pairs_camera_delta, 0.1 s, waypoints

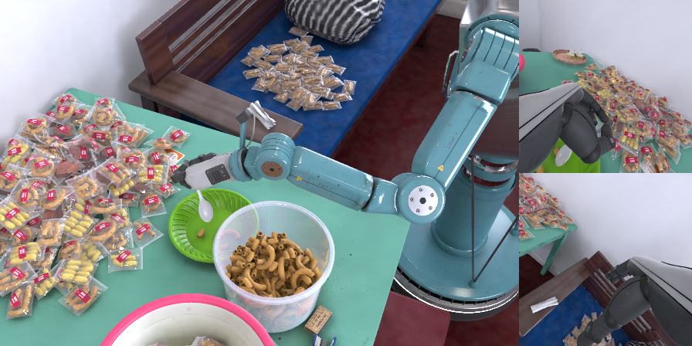R 91 -454 1465, -1 66 75, -93 -29 25, 96, tips 15 -12 123, 21 106 124, 4 106 125. L -152 -15 1261, -49 -15 86, 76 -55 34, 0, tips 15 -36 106, 19 -55 108, 7 -43 70. Camera 1085, 1 -66 -75

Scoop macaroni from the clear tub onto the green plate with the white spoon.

R: position x=+0 y=+0 z=+0 | L: position x=+0 y=-26 z=-51 rotation rx=-0.4 ry=-4.0 rz=-5.7 grip=+1 thumb thumb_x=+1 thumb_y=-3 thumb_z=-1 index index_x=+0 index_y=+4 index_z=-2 middle middle_x=+0 middle_y=+0 middle_z=-1
